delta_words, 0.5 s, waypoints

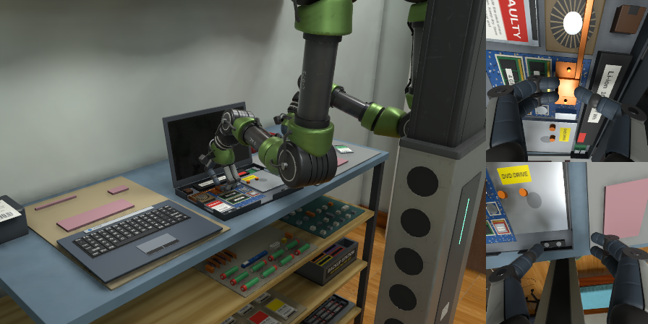R 162 504 1338, 1 100 1, 73 -1 69, 72, tips 0 -46 146, 12 44 146, -12 44 146. L -56 576 1274, 0 100 0, -68 0 73, 19, tips 0 18 128, 12 -18 130, -12 -18 130. Base. Camera 1441, 1 36 93, 100 -2 0

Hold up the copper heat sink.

R right 0 open 1t500500500i500500500m500500500 L up 10 tipaway 0 close 15t500496499i500504499m500504499 B500500500
